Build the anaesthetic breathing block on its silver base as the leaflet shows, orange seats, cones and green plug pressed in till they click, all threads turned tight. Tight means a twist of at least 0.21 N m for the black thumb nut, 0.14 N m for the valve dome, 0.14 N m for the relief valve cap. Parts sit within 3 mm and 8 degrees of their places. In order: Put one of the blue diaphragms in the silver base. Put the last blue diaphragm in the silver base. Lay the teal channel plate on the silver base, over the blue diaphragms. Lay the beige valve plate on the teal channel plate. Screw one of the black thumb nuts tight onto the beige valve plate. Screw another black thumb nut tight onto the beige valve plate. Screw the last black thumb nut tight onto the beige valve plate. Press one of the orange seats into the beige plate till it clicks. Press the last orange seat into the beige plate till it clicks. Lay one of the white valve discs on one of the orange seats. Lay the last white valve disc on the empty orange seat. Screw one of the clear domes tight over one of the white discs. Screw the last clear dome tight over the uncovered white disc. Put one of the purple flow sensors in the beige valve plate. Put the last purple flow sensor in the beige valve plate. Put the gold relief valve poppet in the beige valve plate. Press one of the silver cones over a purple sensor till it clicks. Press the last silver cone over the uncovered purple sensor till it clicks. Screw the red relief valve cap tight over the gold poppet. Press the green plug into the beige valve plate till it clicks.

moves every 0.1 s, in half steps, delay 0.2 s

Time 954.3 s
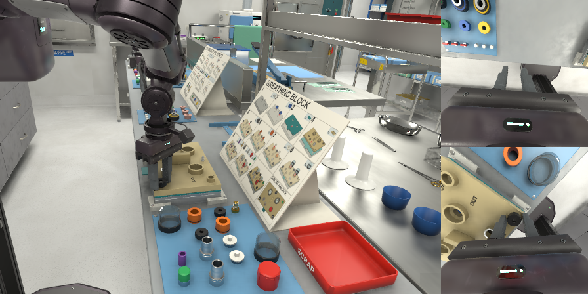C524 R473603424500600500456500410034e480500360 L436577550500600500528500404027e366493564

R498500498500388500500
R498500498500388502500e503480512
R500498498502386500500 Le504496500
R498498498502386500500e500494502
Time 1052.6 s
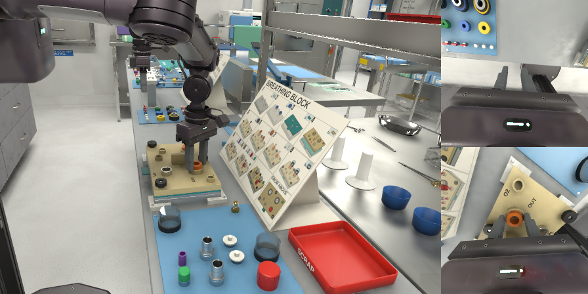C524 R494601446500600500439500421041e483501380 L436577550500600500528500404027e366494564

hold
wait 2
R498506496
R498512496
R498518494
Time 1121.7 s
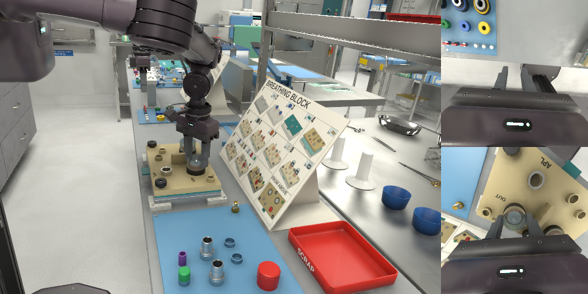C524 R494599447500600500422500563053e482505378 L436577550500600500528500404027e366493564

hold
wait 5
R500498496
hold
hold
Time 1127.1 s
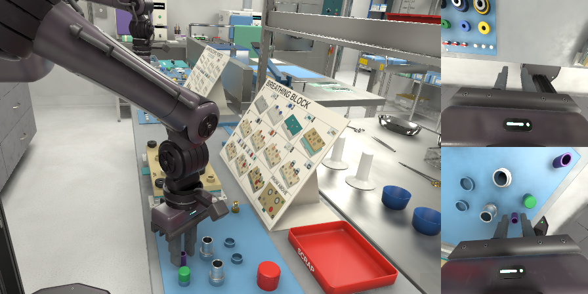C524 R493612372500600500437500422018e456499324 L436577550500600500528500404027e366493564

hold
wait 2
R498484498
R498464500
R496438510500496500500
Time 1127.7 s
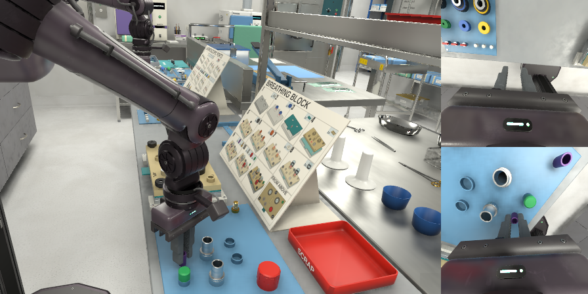C524 R493612372500600500437500422014e456499324 L436577550500600500528500404027e366493564

R491422524500488500500
R482438557500474500500
R474466589500460502500e552482546
R471480607498452502500
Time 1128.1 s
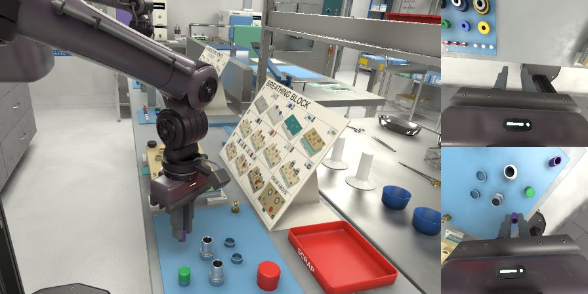C524 R492598376501600500443501418014e453496322 L436577549500600500528500404027e366493564

R471484609500452500500
R469486607502452500500
R469486607502452500500
R467486606500452500500e556488598
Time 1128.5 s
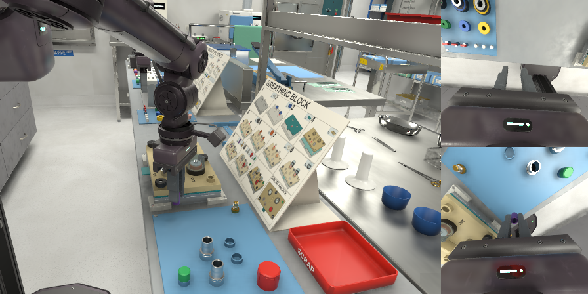C524 R486594400500600500475500403014e466493334 L437577550500600500528500404027e366493564

R469486605500452500500e549488602
R471484607500452500500e539494606
R471484607502452500500e531492609 Le506498500
R471484605502452500500
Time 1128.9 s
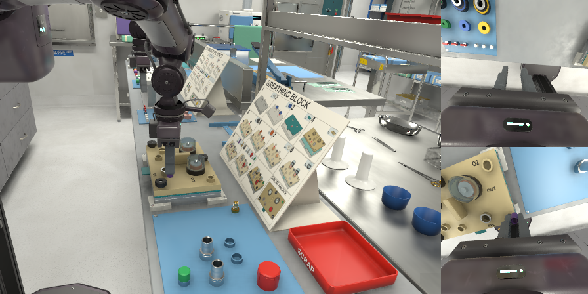C524 R479591424500600499513499401014e478491355 L436577550500600500528500404027e366493564

R469486605502452500500
R469488605502452500500
R471486605500452500500
R471486603500452500500
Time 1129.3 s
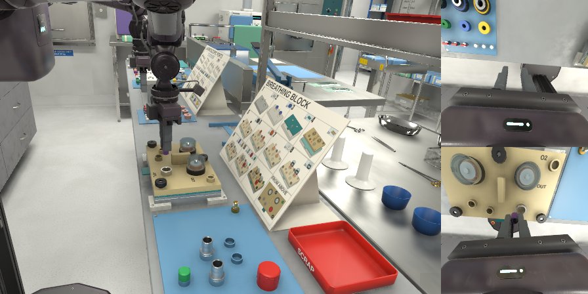C524 R473588449500600500549500413014e483490379 L436577550500600500528500404027e366493564

R474490595502456500500
R481518563502470500500e481502569
R489544531502484500500e488518543
R496542508
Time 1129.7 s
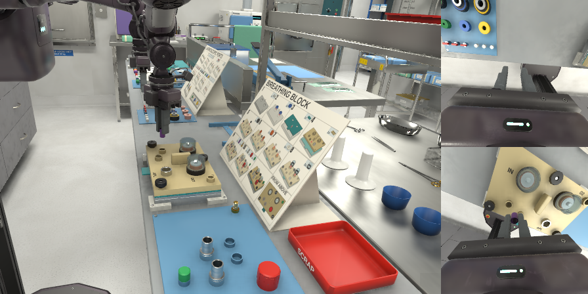C524 R467586471500600500575500434014e480489402 L436577550500600500528500404027e366493564

R500528498
R500512496
R498502498
hold
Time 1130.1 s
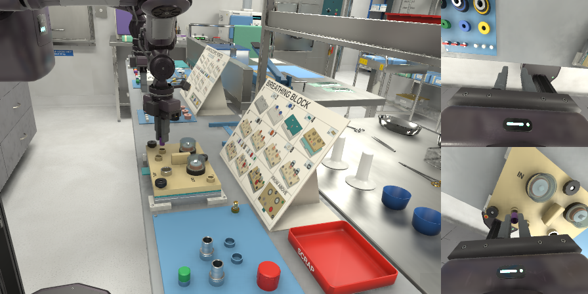C524 R466595473500600500578500438014e478493408 L436577550500600500528500404027e366493564

hold
hold
hold
R500498494
hold
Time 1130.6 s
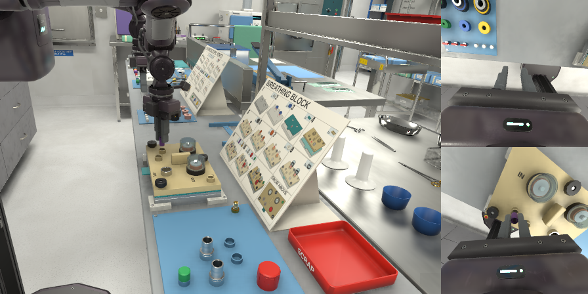C524 R466595474500600500578500438014e478493408 L436577550500600500528500404027e366493564

R500498496
hold
hold
R498508498
R498516498
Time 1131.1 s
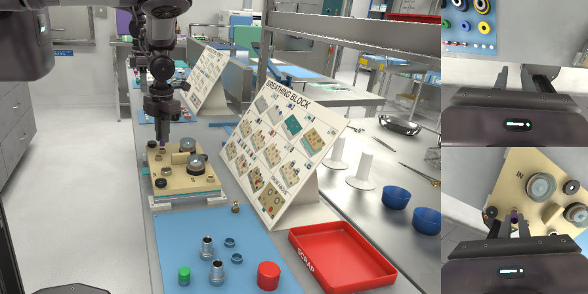C524 R466595473500600500578500437014e478493407 L436577550500600500528500404027e366493564

R498514498
R500508498500506498500
R500504496500542498500
R498504496500582500500
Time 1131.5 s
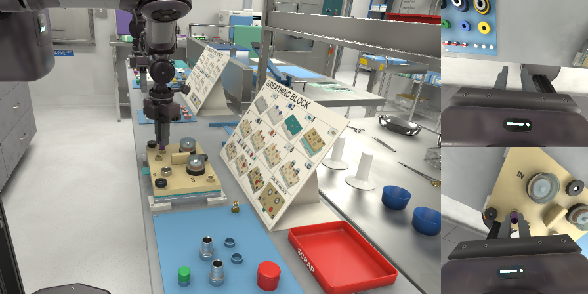C524 R466597473500600500578500437014e478494408 L436577550500600500528500404027e366493564

R498504496500600500500
R500502496500600500500
R500500496500600500500e500524494
R498500496500602500500e498506504
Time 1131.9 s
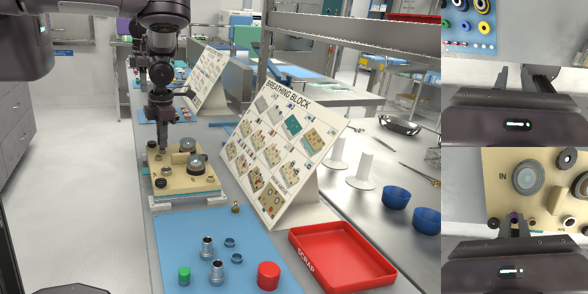C524 R466599473500600500536500407014e479500407 L436577550500600500528500404027e366493564

R498500496500602500500e498502506
R498500496500594500500e498498508
R498500496500558500500
hold
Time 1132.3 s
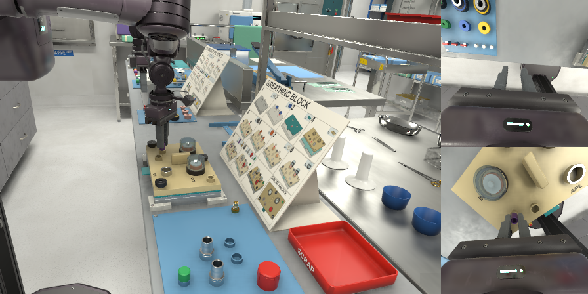C524 R466599473500600500460500408014e479503406 L436577550500600500528500404027e366493564

hold
hold
R500506498
R500512498500500500510
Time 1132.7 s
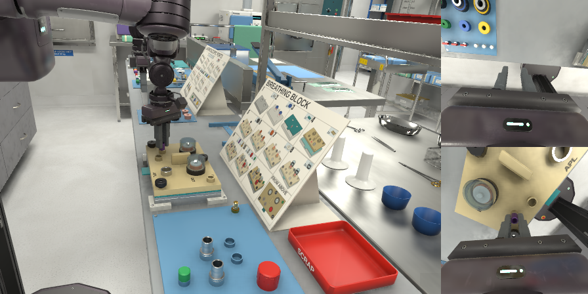C524 R466599473500600500438500422014e479503406 L436577550500600500528500404027e366493564

R500508498
hold
R498500498
hold
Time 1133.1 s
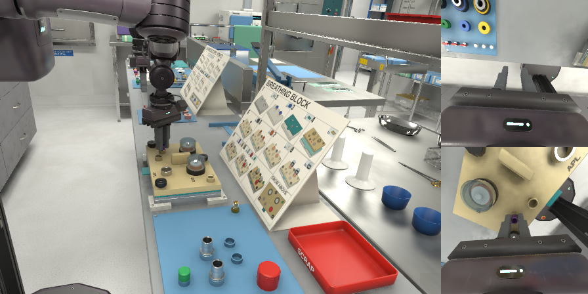C524 R466601473500600500438500422019e479504406 L436577550500600500528500404027e366493564

hold
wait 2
R498482496
R500464492e504474496
R507448470500496500500e511456475
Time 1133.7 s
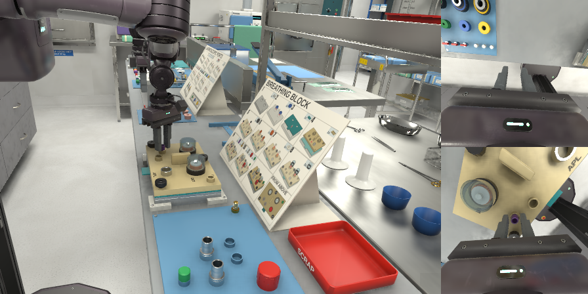C524 R466601473500600500438500422024e478504406 L436577550500600500528500404027e366493564

R511446441500490500500e518454447
R520470411500486500500
R525498391500482500500
R527510385500480500500
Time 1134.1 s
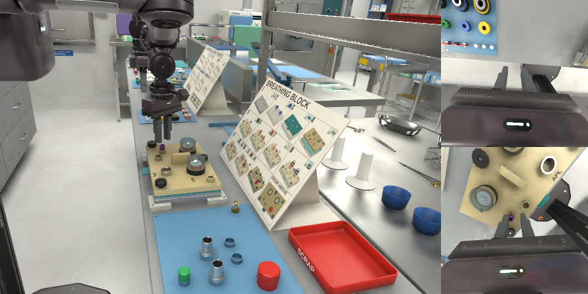C524 R467593469500600500440500420024e481496399 L436577550500600500528500404027e366493564

R525510385500480500500
R525510385500480500500e489490396
R525510385500480500505e481486397 Le508496498
R525510385500482500500e471490395
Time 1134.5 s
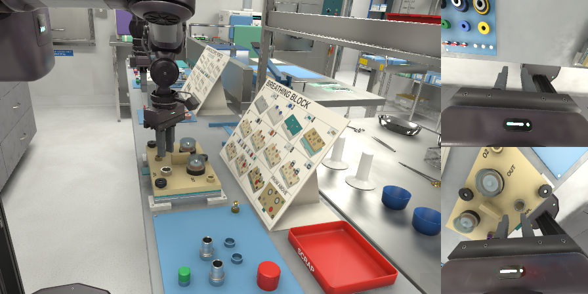C524 R474592442500600500453500412024e483494375 L436577550500600500528500404027e366493564

R527512383500482500500e464494400 Le508492502
R527512383498480500500
R527510383498480500500
R525512385500480500500e440516411
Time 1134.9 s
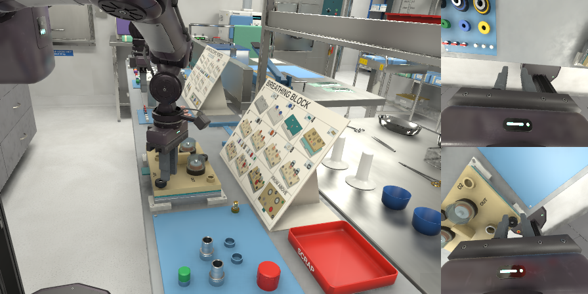C524 R480595417500600500467500406024e476491351 L436577550500600500528500404027e366494564

R527510385500480500500e432518413
R527512385500480500500e433514427
R527512385500480500500e435514439
R525512385500480500500e438512449
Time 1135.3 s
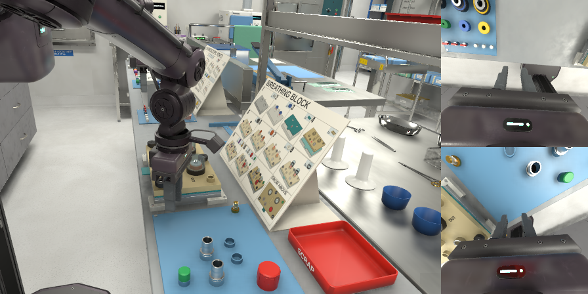C524 R486597391500600500482500402029e463493330 L436577550500600500528500404027e366493564

R525510385498480498500e442508461
R527510387498480498500
R525510389500480500500
R524512401500482500500
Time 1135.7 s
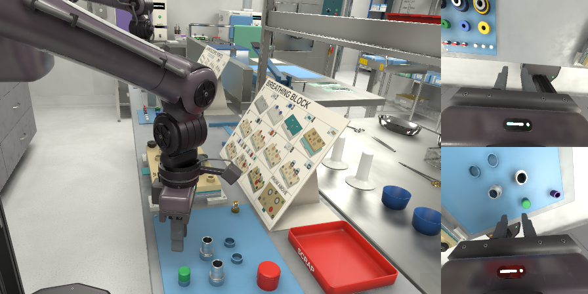C524 R492600365500600500497500400029e447496318 L436577549500600500528500404027e366493564

R519514421500486498500
R508518456
R501520486498498500500
R498512502
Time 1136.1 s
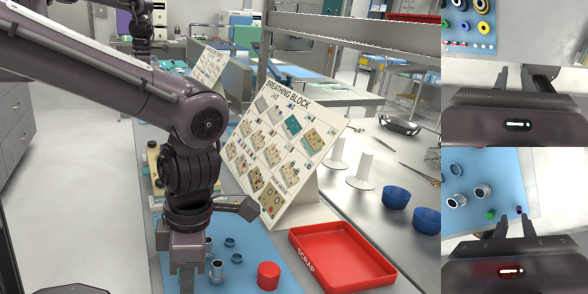C524 R498603344500600501510501401029e440497314 L436577549500600500528500404027e366493564

hold
hold
hold
hold
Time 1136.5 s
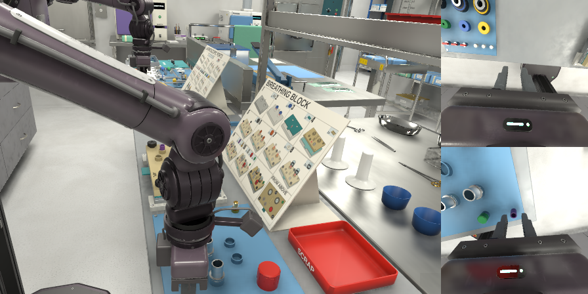C524 R498606342500600500511500401029e441498314 L436577550500600500528500404027e366493564

hold
hold
R498498504
hold
hold
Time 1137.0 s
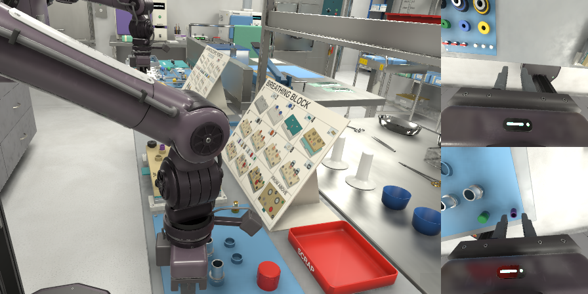C524 R498606342500600500511500401029e441498314 L436577549500600500528500404027e366493564

hold
R498514500
R498526500
R498528500
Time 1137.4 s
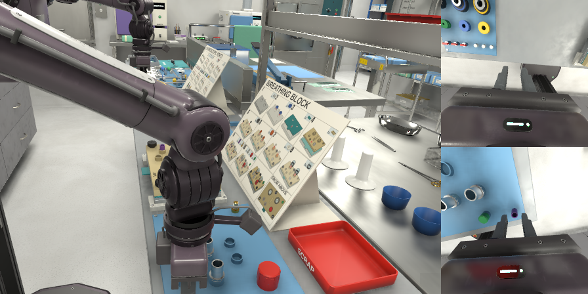C524 R498606342500600500511500401029e441498314 L436577549500600500528500404027e366493564

R498524500
hold
R496502500
R498498500500500498471
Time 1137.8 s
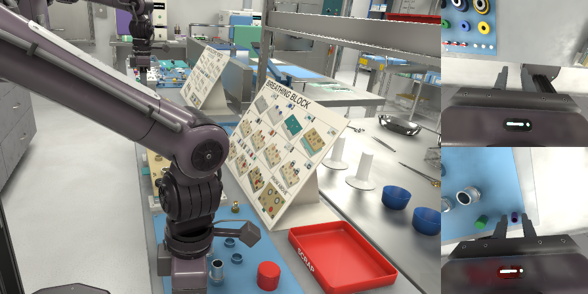C524 R498612342500600500511500401029e444498316 L436577549500600500528500404027e366493564

hold
R498498500
hold
hold
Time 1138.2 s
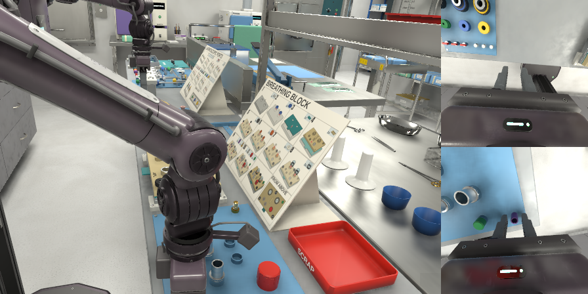C524 R498613342500600500511500401029e444498316 L436577549500600500528500404027e366493564

hold
hold
hold
R498484500
R498466504
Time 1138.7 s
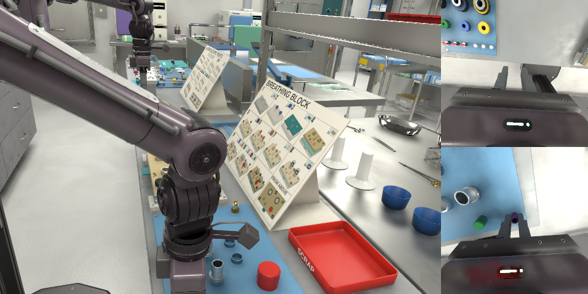C524 R498613342500600500511500401014e444498316 L436577549500600500528500404027e366493564

R491446522500496500500
R484436547500490502500
R477452577500484502500
R470474599500482500500
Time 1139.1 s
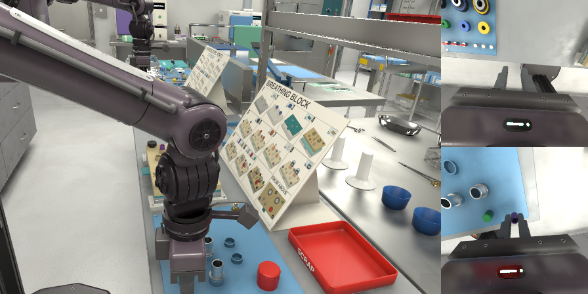C524 R497604346501600500513500401014e441498314 L436577549500600500528500404027e366493564

R469484607500480500500
R469486609500478502500
R469486607500478502500
R467486608502480500500
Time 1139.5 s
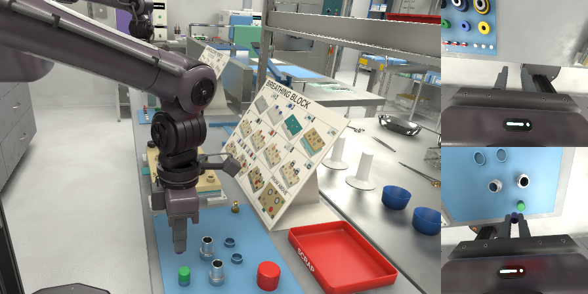C524 R491598368500600500528499404014e446497317 L436577550500600500528500404027e366493564

R467486608502480500500e569492559
R467486608500480500500
R469484607500480500500
R469486607502480500500
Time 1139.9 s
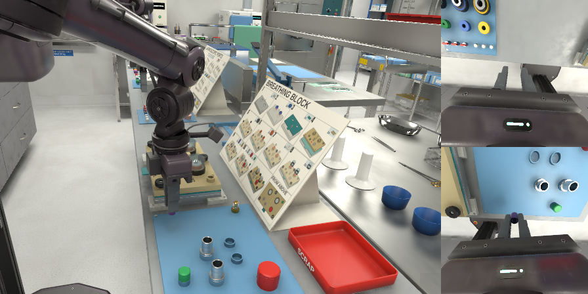C524 R484595392500600500543500410014e460496327 L436577550500600500528500404027e366493564

R471486607502480500500
R469486605500480500500e555496604
R469486605500480500500e547494608
R469484607502478500500e535484615
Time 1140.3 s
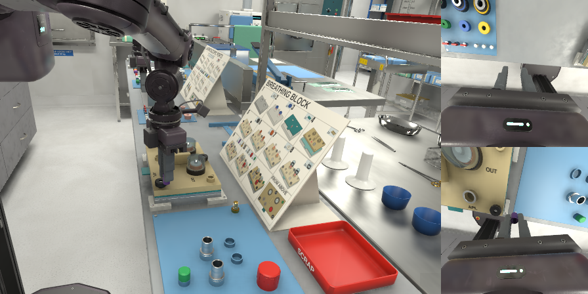C524 R478592417500600500556500417014e474496346 L436577550500600500528500404027e366493564

R469484605502478500500e525474615
R471484605500480500500e515482617
R469484605500480500500e505492614
R468490599502480500500e495480608
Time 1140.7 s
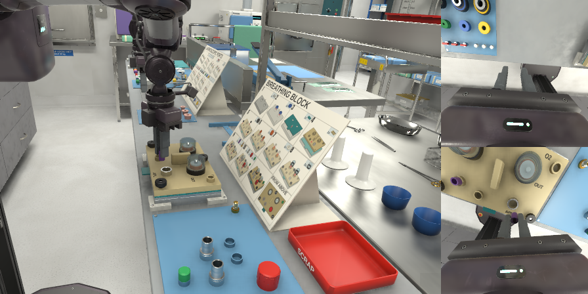C524 R471589441500600500569500428014e482492371 L436577550500600500528500404027e366493564

R477512571502486500500e490488587
R488536541502492500500
R495538514502496500500
R500526500
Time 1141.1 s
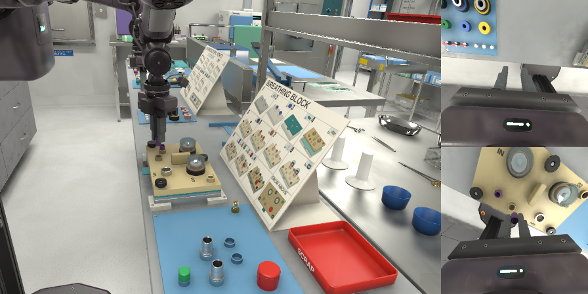C524 R466590460500600499578500437014e482489394 L436577550500600500528500404027e366493564

R500512496
hold
hold
hold
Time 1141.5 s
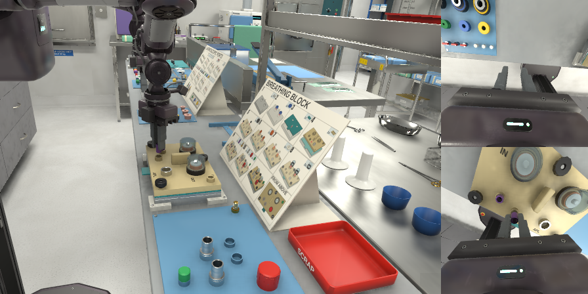C524 R466595461500600500578500438014e481492397 L436577550500600500528500404027e366493564

hold
hold
R500500496
R500500494
hold
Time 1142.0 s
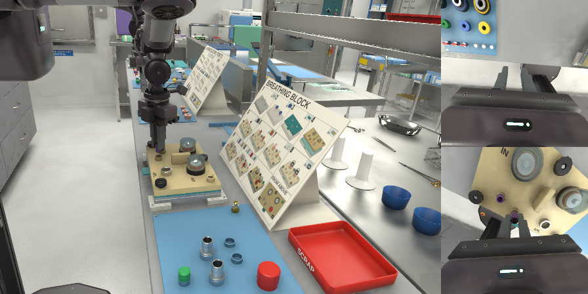C524 R465595462500600500578500438014e481493397 L436577550500600500528500404027e366493564

hold
hold
R498508498
R498516498
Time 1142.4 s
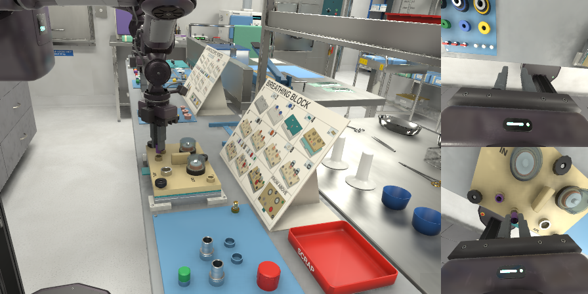C524 R466595461500600500578500438014e481493397 L436577550500600500528500404027e366493564

R498512498
R500506498500508500500
R500504496500544500500
R498502496500582500500
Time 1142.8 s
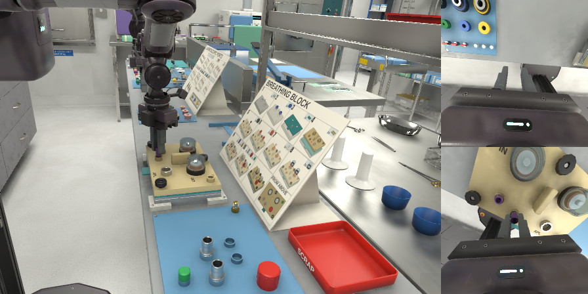C524 R466598461500600500578500437014e481494397 L436577550500600500528500404027e366493564

R498502496500598500500
R498502498500600500500e500526496
R498502498500600500500
R498500498500602500500e500512496
